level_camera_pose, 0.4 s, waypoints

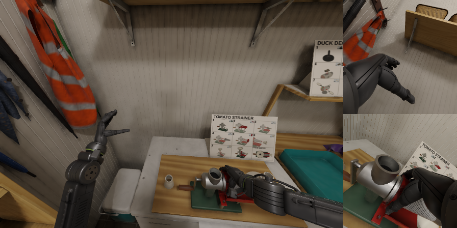R 234 517 257, -16 98 10, 8 -9 99, 80, tips 14 -5 105, 19 92 103, 4 83 105, -10 82 102, -23 81 89. L -210 284 383, 69 0 73, 61 55 -57, 81, tips 13 10 103, 18 -89 104, 3 -90 105, -11 -90 102, -24 -88 86. Base. Camera 684, 0 54 84, 100 0 0
R559629314484598510508491599080t500500500i500500500m500500500r500500500l500500500 L447571346569500573561555443081t500500500i500500500m500500500r500500500l500500500 B500500500

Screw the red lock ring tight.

R559629315480587454507548587067t498510502i498490503m500497500l500501500 L448571346569500573561555443081
